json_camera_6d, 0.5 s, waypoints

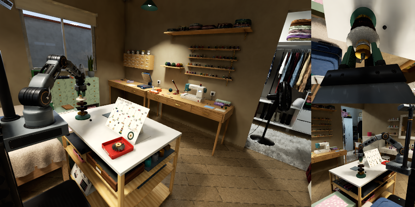R -741 -85 1388, -8 95 31, 98 14 -17, 42. Base. Camera 1428, 8 -95 -31
{"arm": {"position": [-0.741, -0.085, 1.388], "rotation": [0.203, -0.289, 0.935, 0.976, 0.141, -0.169], "gripper": 0.042}, "base": [0.000, 0.000, 0.000]}

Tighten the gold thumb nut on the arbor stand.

{"arm": {"position": [-0.741, -0.085, 1.388], "rotation": [0.165, -0.294, 0.942, 0.983, 0.129, -0.132], "gripper": 0.002}, "base": [0.000, 0.000, 0.000]}
